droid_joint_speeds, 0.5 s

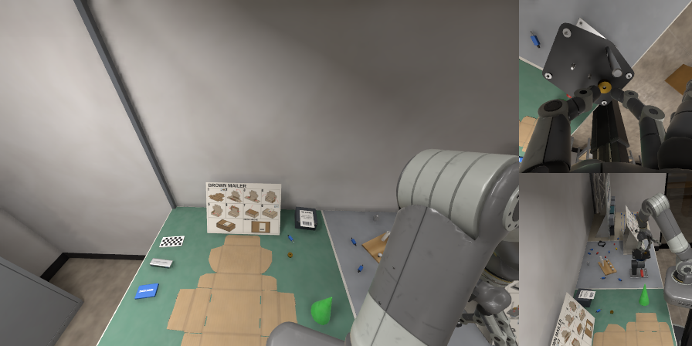R joints -4 27 -59 118 5 64 48, 345 -322 249, -12 2 -99, -67 -74 7, 16, tips 0 -20 176, 30 124 157, 0 18 178, -30 124 157. Torso joints 841. Base. Camera 22 180 903, 75 22 -62, 28 -96 0

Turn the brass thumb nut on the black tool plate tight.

[-0.02, 0.05, -0.06, 0.05, 0.18, -0.07, 0.23, 1.00, 0.000, 0.011, -0.003, 0.000, -0.014, 0.012, 0.000, -0.016, -0.004, 0.000, -0.012, 0.011, 0.000, 0.000, 0.000, 0.000]
